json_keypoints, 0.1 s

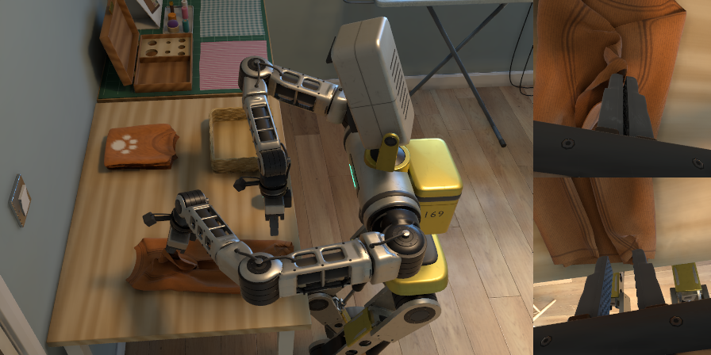R 293 -24 106, -1 14 -99, -2 -99 -14, 21. L 561 -6 67, 33 -12 -94, -14 -99 8, 2. Base. Camera 381 918 1271, -5 -69 -72, -100 7 0
{"right": {"points": [294.8, -40.9, 224.9, 293.4, -3.3, 109.1, 292.8, -44.2, 103.2]}, "left": {"points": [521.2, 8.5, 179.2, 559.1, -17.3, 67.8, 562.1, 4.4, 66.0]}, "base": [0.0, 0.0, 0.000]}

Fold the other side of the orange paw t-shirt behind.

{"right": {"points": [287.3, -59.2, 221.6, 284.0, -23.3, 105.0, 283.4, -66.9, 99.9]}, "left": {"points": [512.8, -16.0, 174.2, 555.8, -29.4, 62.3, 559.3, -5.7, 63.4]}}
